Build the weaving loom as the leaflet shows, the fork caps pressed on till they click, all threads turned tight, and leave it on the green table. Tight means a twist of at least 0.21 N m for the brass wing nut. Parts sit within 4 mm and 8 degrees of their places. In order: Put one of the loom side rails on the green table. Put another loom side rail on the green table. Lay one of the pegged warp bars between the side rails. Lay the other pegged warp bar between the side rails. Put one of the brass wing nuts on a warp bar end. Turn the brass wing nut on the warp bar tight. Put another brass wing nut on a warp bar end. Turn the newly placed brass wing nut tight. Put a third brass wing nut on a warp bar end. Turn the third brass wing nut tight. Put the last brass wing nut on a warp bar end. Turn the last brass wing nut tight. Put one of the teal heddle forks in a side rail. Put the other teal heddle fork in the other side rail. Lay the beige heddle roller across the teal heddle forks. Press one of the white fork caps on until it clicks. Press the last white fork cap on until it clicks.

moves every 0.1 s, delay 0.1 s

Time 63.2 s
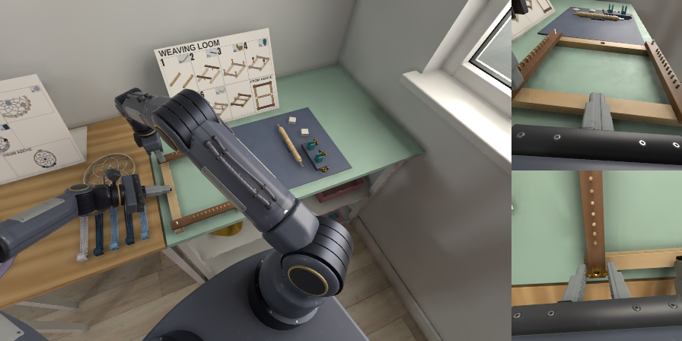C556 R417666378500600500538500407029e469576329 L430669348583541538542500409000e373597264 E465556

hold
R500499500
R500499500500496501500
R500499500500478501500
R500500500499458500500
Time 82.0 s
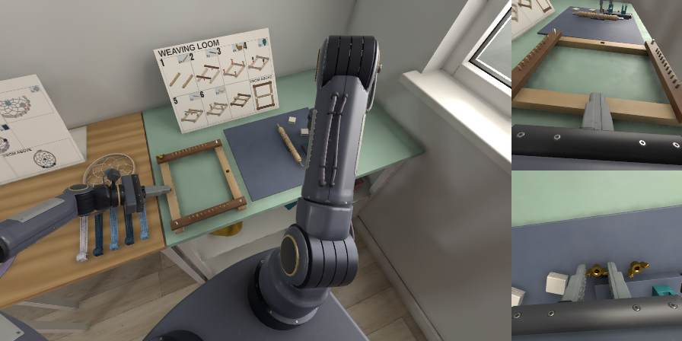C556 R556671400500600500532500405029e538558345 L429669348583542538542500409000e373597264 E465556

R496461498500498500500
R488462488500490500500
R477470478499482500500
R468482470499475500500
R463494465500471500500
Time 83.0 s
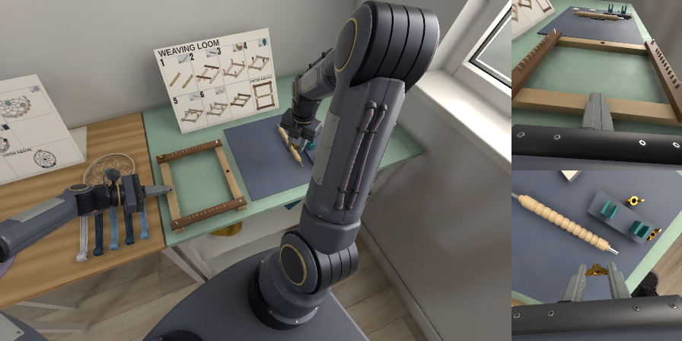C556 R529654375500600500588500453029e538538320 L429669348583541538542500409000e373597264 E465556

R461500464500469500500
R461500464499469500500
R461499463499469500500
R461499464500470500500
R461500464500470500500
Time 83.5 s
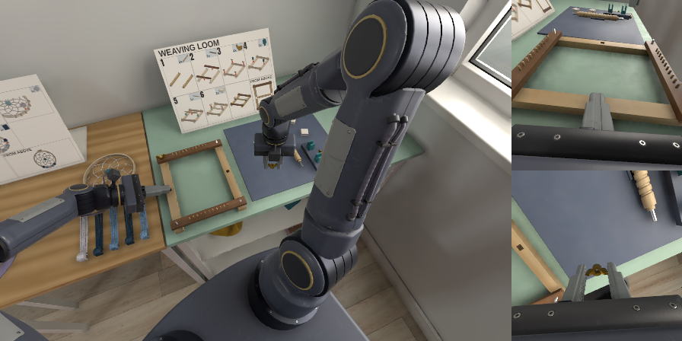C556 R510654357500600500600500504029e538535315 L429669348583541538542500409000e373597264 E465556

R462501465499470500500
R463503465499470500500
R469511470499475500500
R477518478500482501500
R487519488500490501500
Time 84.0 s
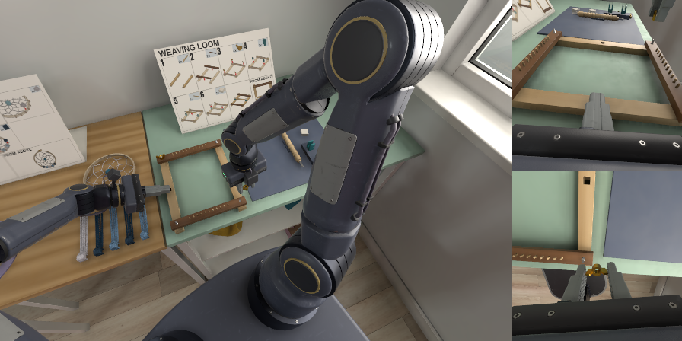C556 R490657338501600500582499557029e529536316 L429669348583541538542501409000e373597264 E465556

R495516496
R499509500
R500503500500500500500
hold
hold
R500503500
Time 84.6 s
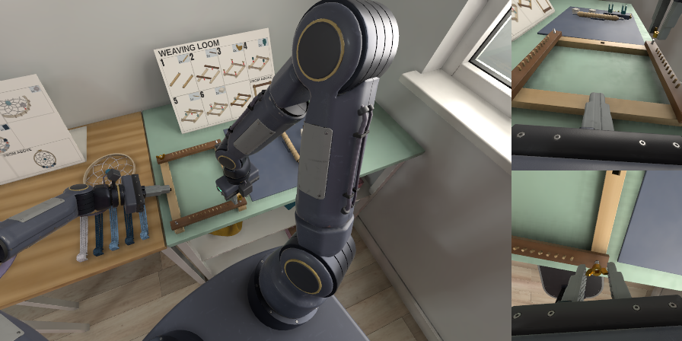C556 R487663336500600500578500562029e524537319 L429669348583541538542501409000e373597264 E465556

R500507501
R500509500e496505509
R500508500e497504508
R500504500e497502504
Re498501501
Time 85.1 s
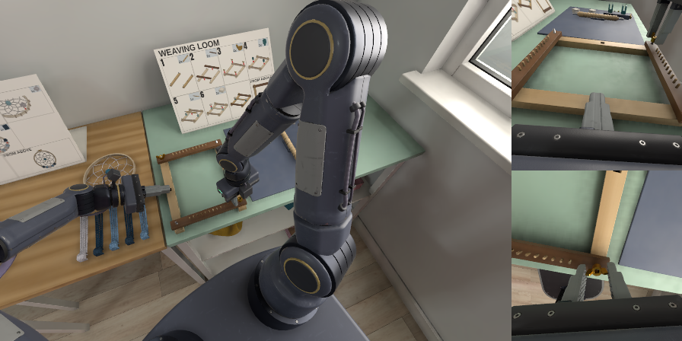C556 R487666336500600500579500562029e522539322 L429669348583541538542500409000e373597264 E465556

R500500500
hold
R500500500500504500500
R500500500500523500500
R500500500500543500500
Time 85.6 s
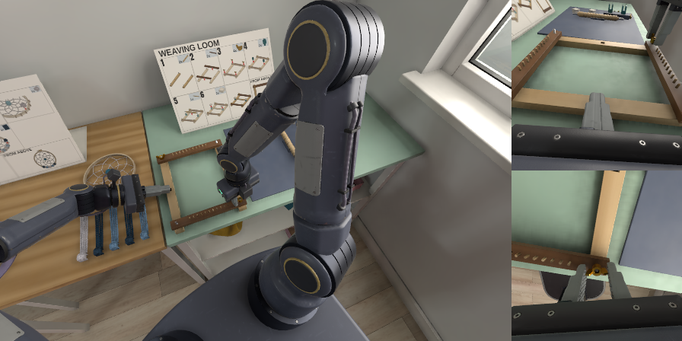C556 R487666336499600500582500557029e522539322 L429669348583541538542501409000e373597264 E465556

R499500500500553499500
R499500500500555499500
R499500500500555500500
R500500500500555500500
R500500500500556500500
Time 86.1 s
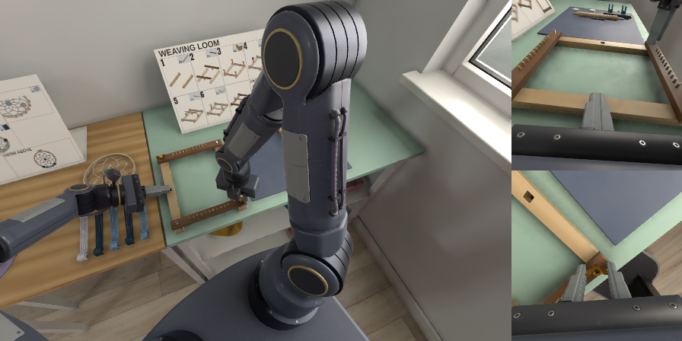C556 R487666336500600500588500453029e513537316 L429669348583541538542501409000e373597264 E465556

R500500500500555499500
R500501500499554499500
R500500500499551500510
R500500500500533500500
hold
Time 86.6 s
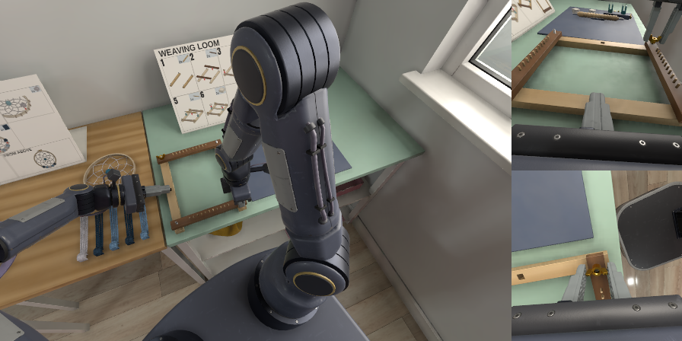C556 R487666336500600500518500402029e506536310 L429669348583541538542501409000e373597264 E465556

hold
R500500500499496500500
R500500500499478500500
R500500500500459500500
R500500499500449500500
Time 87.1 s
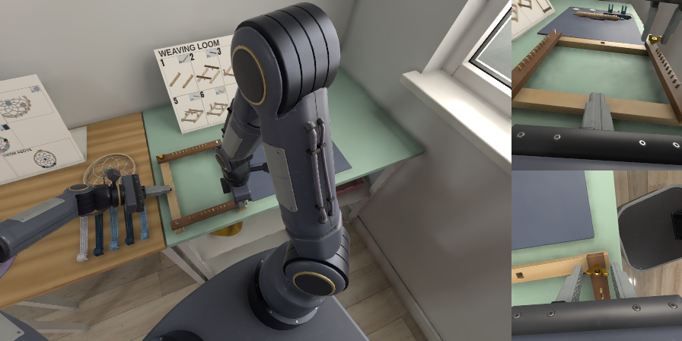C556 R487666336501600500538499407039e507536311 L429669348583541538542500409000e373597264 E465556

R500500499500448500500
R500500499500448500500
R500500500500448500500
R500500500500448500500
R500500500500451500500
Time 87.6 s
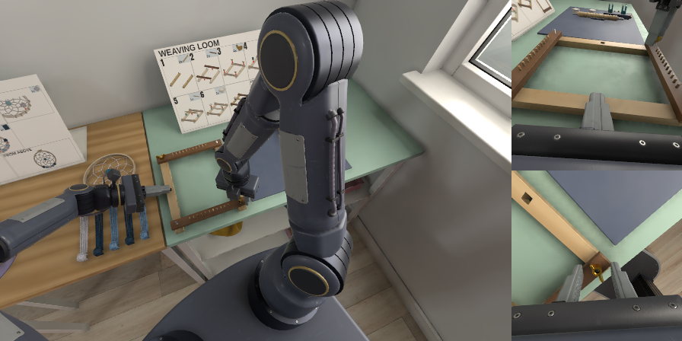C556 R487666336500600500599500489039e515537318 L429669348583541538542500409000e373597264 E465556

R500500499500469500500
hold
R500499500500499500500
hold
R500500500
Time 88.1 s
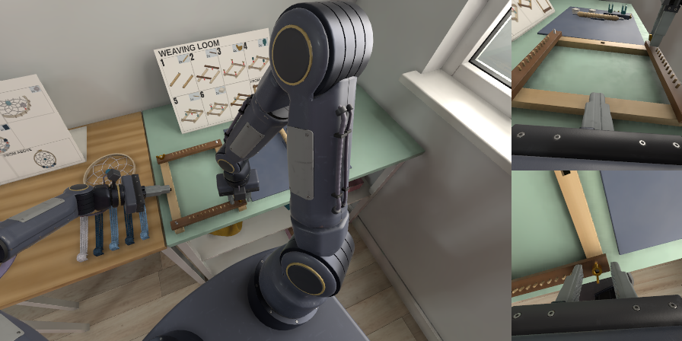C556 R487666336500600500599500516039e518538319 L429669348583541538542500409000e373597264 E465556

hold
hold
hold
R499500499
hold
hold
R500500500
hold
R500500500500500500495
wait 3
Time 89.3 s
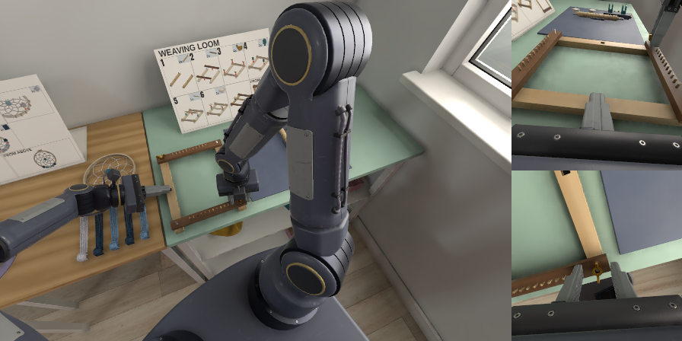C556 R487666336500600500599500516039e517538319 L429669348583541538542500409000e373597264 E465556

hold
hold
R501498500
R504493501
R505492506
R503496515
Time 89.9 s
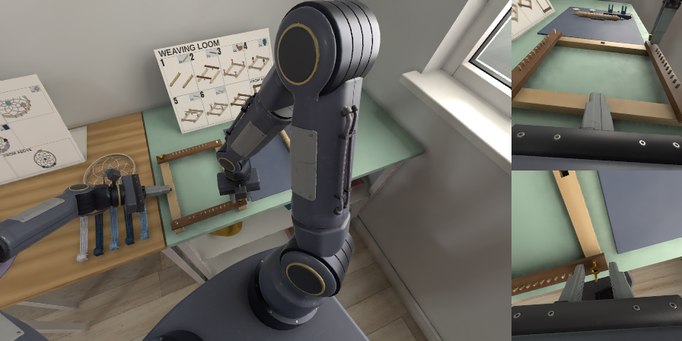C556 R488664337500600500599500516034e520537318 L429669348583541538542501409000e373597264 E465556

R505499518499500500500
R511500514
R515500507
R517500501
R516500494
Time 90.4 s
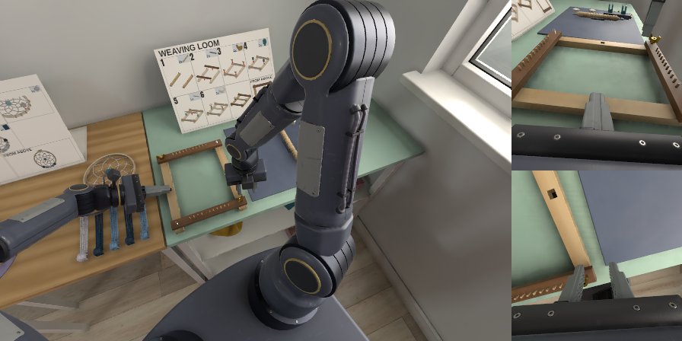C556 R493664343500600499599500516035e524538320 L430669348583541538542500409000e373597264 E465556

R513500486
R508500480
R503500477
R496500479
R488500486
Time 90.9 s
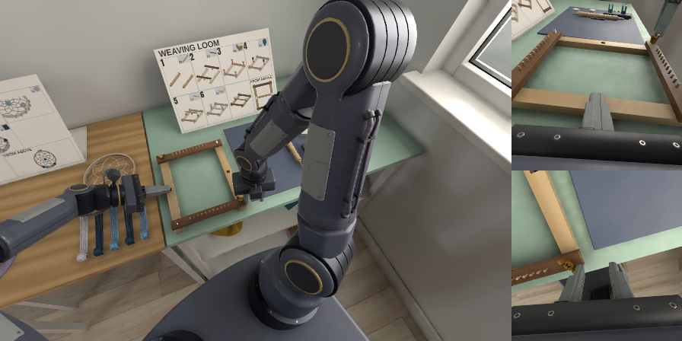C556 R498664334500600500599500516034e527536317 L429669348583541538542501409000e373597264 E465556

R484500492e492501502
R481500499
R483500506
R486500513
R491500520
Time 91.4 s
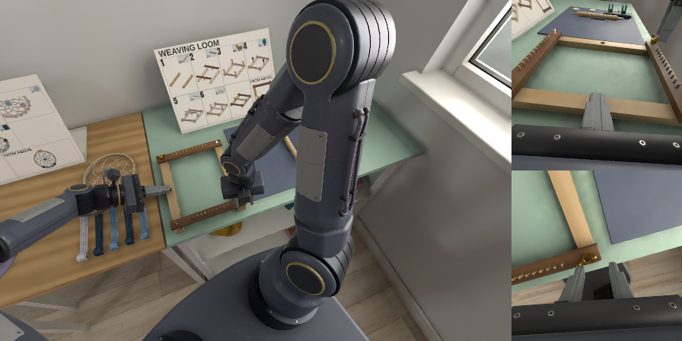C556 R490664333500600500599500516034e522536317 L429669348583541538542501409000e373597264 E465556

R496500523
R504500520
R511500514
R516500508
R518500502
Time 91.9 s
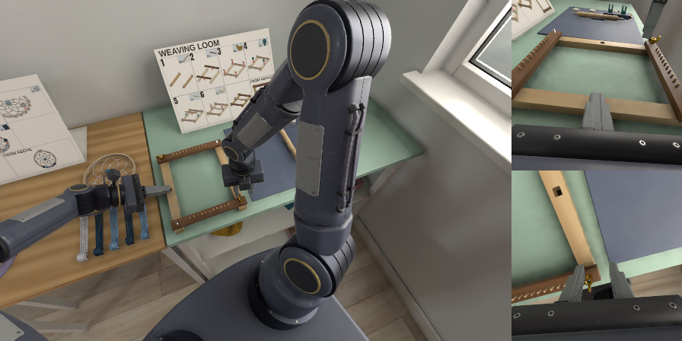C556 R492664343500600499599500516035e524538321 L430669348583541538542500409000e373597264 E465556

R517500494
R514500485
R508500480
R502500477
R496500479
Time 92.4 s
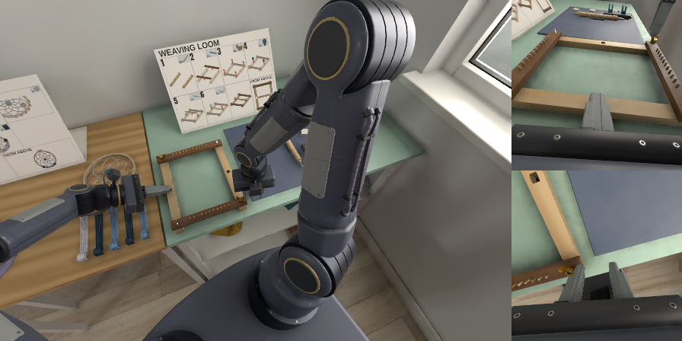C556 R498665335500600500599500516034e527536317 L429669348583541538542500409000e373597264 E465556

R489500486
R484500492
R481500498
R482500506
R486500514
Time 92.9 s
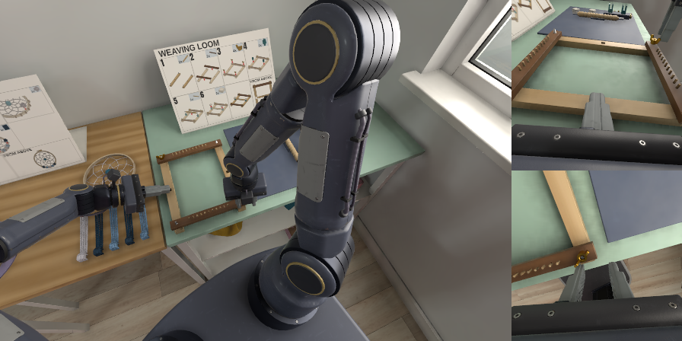C556 R491665332500600500599500516034e523536317 L429669348583541538542501409000e373597264 E465556

R492500520
R496500523
R504500521
R511500514
R516500507
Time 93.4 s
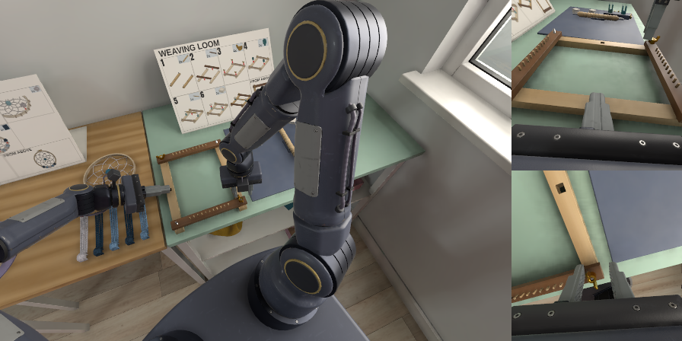C556 R490665341500600499599500516035e522538321 L429669348583541538542500409000e373597264 E465556

R518500502
R517500494
R513500485
R507500480
R502500477
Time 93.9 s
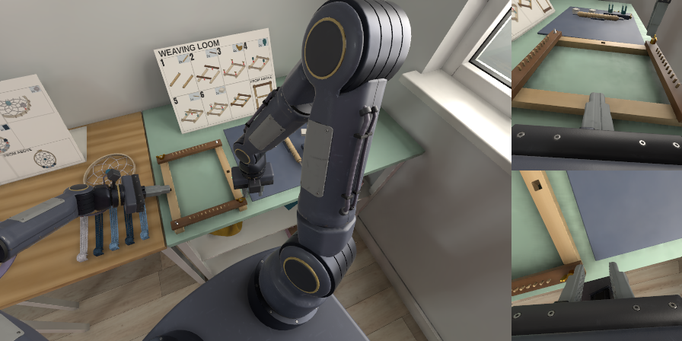C556 R497665339499600500599501516035e527537319 L429669348583541538542500409000e373597264 E465556

R497500479
R489500486
R484500492
R480500498
R482500506
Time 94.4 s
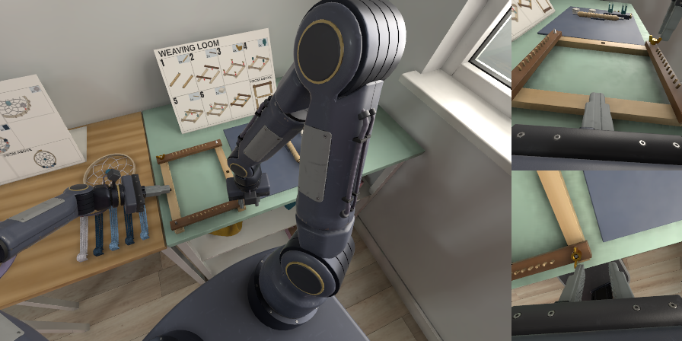C556 R493665332500600500599500516034e524536316 L429669348583541538542501409000e373597264 E465556

R486500514
R492500520
R496500523
R503500521
R511500514
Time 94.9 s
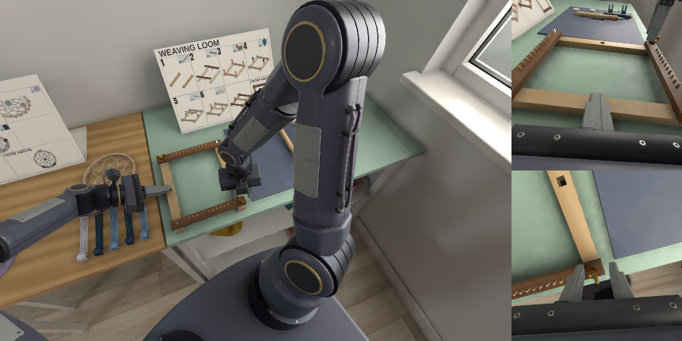C556 R489665340500600499599500516035e521538320 L429669348583541538542500409000e373597264 E465556

R516500507
R518500502
R517500494
R513500485
R507500480
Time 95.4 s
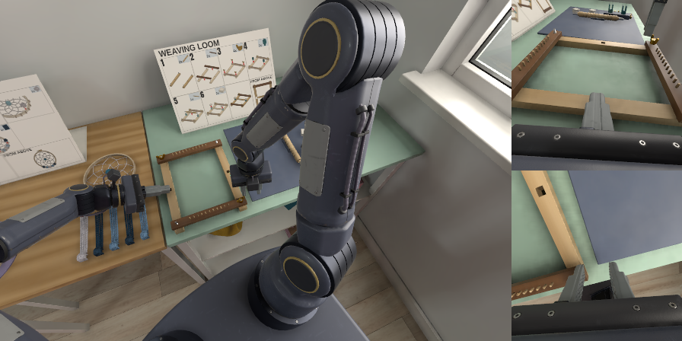C556 R496665341500600500599500516035e526538320 L429669348583541538542500409000e373597264 E465556

R502500477
R497500479
R491499484
R490499488
R492497491
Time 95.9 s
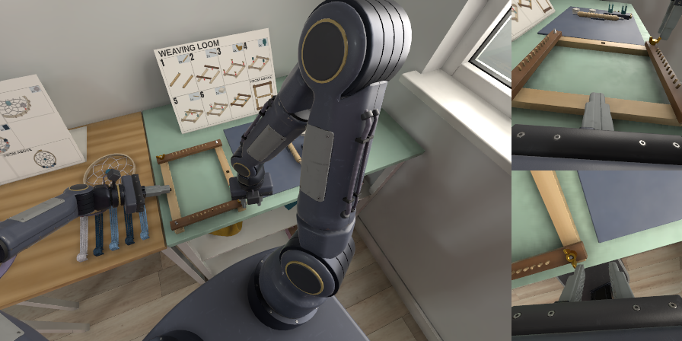C556 R495665331500600500599500516034e525536316 L429669348583541538542500409000e373597264 E465556

R491495494
R486493500
R483494509
R485498519
R491501520
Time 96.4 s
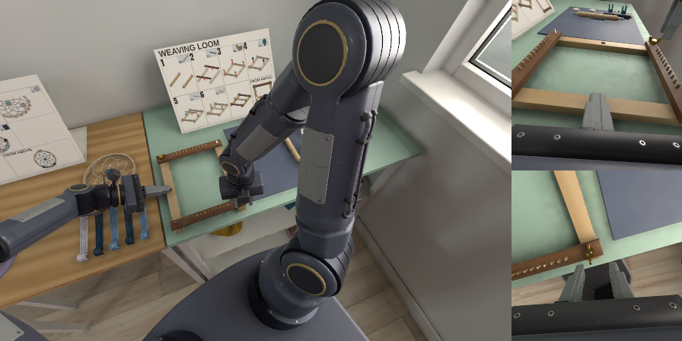C556 R489662332500600500599500516034e524535315 L429669348583541538542501409000e373597264 E465556

R496501511
hold
hold
hold
R500504499
R500509499
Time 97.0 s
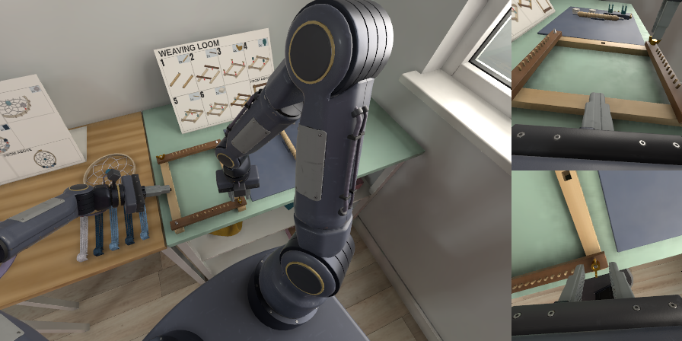C556 R487663336500600500599500516034e521537318 L429669348583541538542501409000e373597264 E465556

R499511499501500500500
R499510499
R499505499
hold
hold
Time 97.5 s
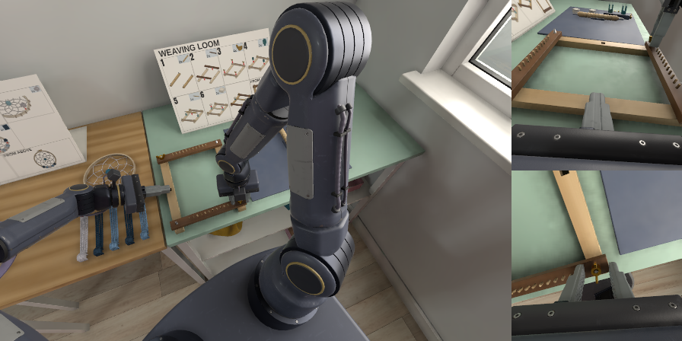C556 R487667336500600500599500516034e517538320 L429669348583541538542500409000e373597264 E465556

R500500500500500500466
hold
hold
hold
hold
hold
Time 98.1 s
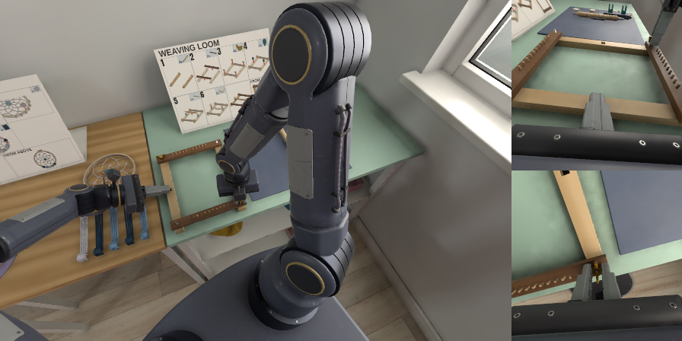C556 R487667336500600500599500516013e517538320 L429669348583541538542500409000e373597264 E465556

R500500500500503500500
R500500500500522500500
R500500500500542500500
R499500500500551501500
R499500500500552501500e489498492
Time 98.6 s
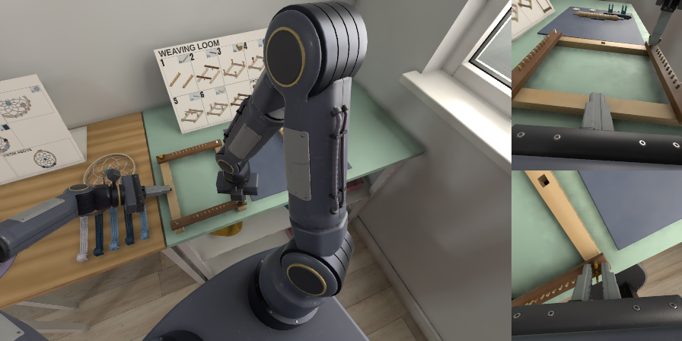C556 R487667336500600500599500485013e515538318 L429669348583541538542501409000e373597264 E465556

R500500500500553500500
R500500500500552500500
R500500500500553501500
R500500500500551501500
R500500500500545500500
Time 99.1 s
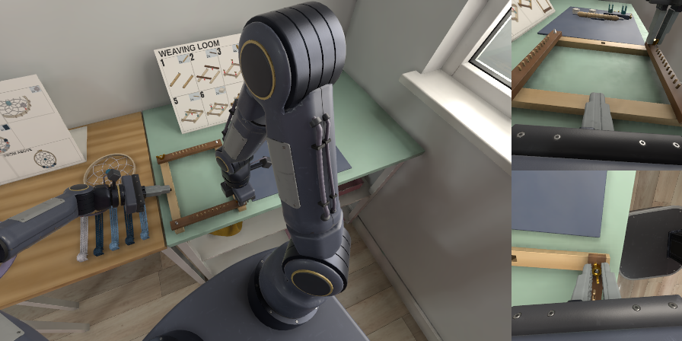C556 R487667336500600500543500410013e508537313 L429669348583541538542501409000e373597264 E465556

R500500500500536500500
R500500500500533500500
R500500500500531500500
R500500500500519500500
hold
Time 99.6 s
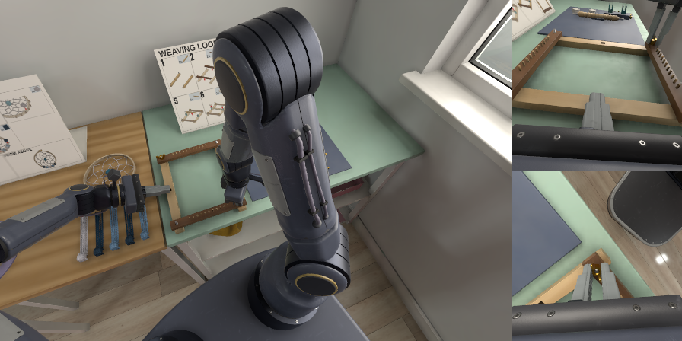C556 R487667336500600500471500404012e501537308 L429669348583541538542501409000e373597264 E465556

R500500500500502500500
hold
R500500500500501500527
hold
hold
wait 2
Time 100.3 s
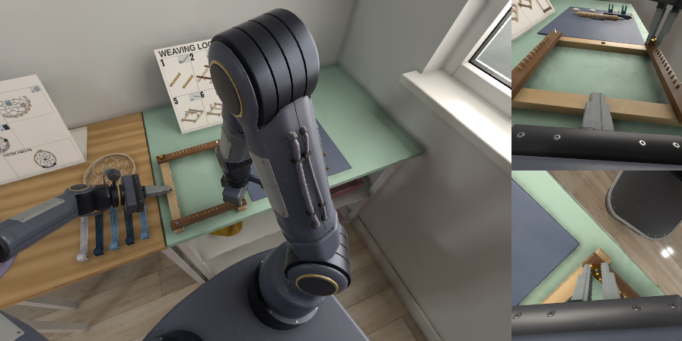C556 R487667336500600500469500405018e501537308 L429669348583541538542501409000e373597264 E465556

hold
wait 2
R500499500
R500492499
R501483500e515492488
R505471503500495500500e530487482
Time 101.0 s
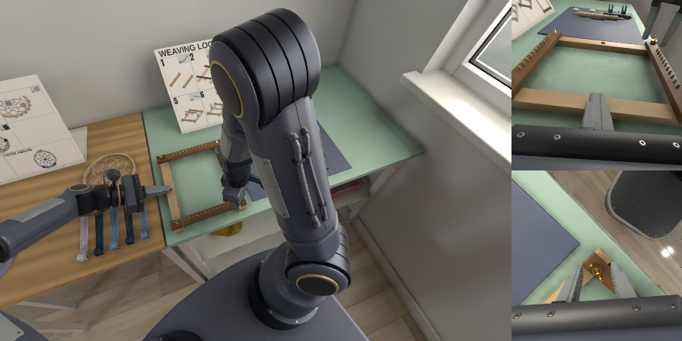C556 R487665336500600500468500405039e504535305 L430669348583541538542500409000e373597264 E465556

R511464507500488500478e541486482
R521473513500478500500
R530489518500469499500
R534498521500466499500
R534500521500465499500
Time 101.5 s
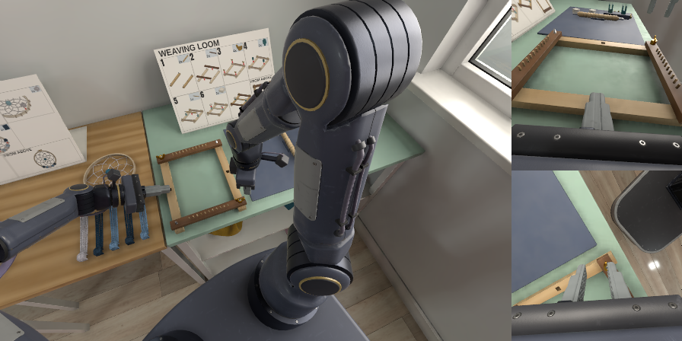C556 R497653342499600500505500400017e524531304 L429669348583541538542501409000e373597264 E465556

R534501521501465499500
R533501520501465500500
R533501520500465500500
R534501521500465499500
R533502520500465499500
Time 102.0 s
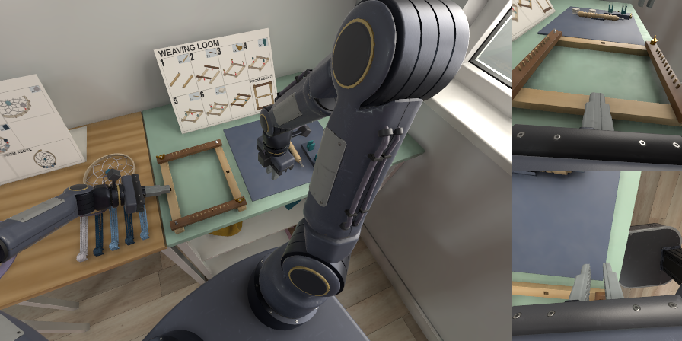C556 R514653352499600500559501419017e533533308 L429669348583541538542501409000e373597264 E465556

R534502520500464499500
R534501521500464500500
R534501521500464500500
R533501520501465499500
R532501520501466499500
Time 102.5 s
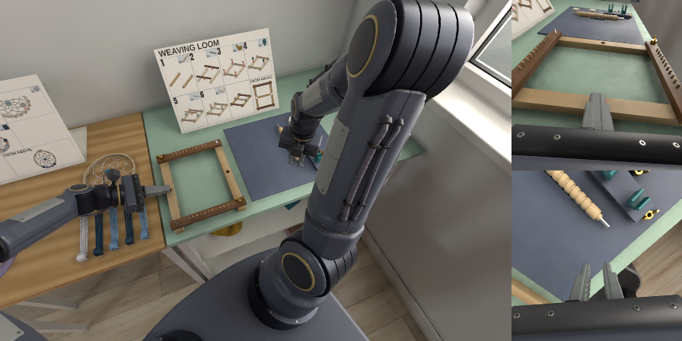C556 R534654364500600500597500478017e539536315 L429669348583542538542501409000e373597264 E465556

R533501521500465500500
R533501520500465500500
R533501520500464499500
R533501520500464499500
R532501519500466500500
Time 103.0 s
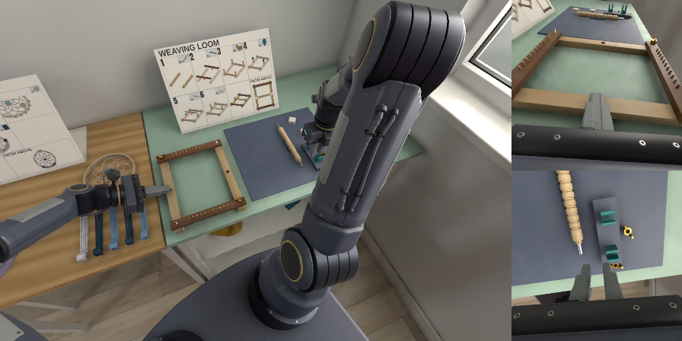C556 R550655374500600500594500535017e543539321 L429669348583542538542501409000e373597264 E465556

R529500517501470500500
R522500514501477499500
R513500508500485499500
R506500504500492500500
hold
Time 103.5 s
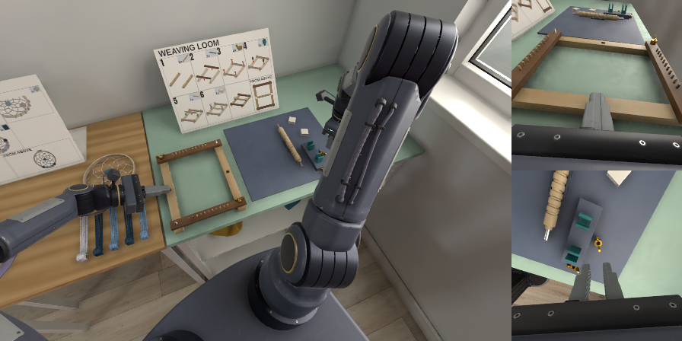C556 R563655382500600500566500575017e548544327 L429669348583542538542500409000e372597264 E465556

hold
hold
R500499499
hold
R499499499
R499499499
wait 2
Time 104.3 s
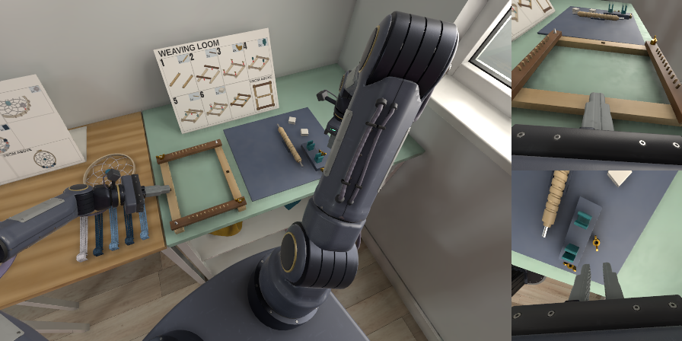C556 R564655383500600500565500576017e548544327 L429669348583542538542500409000e373597264 E465556

R499505500500500500497
R498511501
R497520502500499499500
R497526502
R499526502
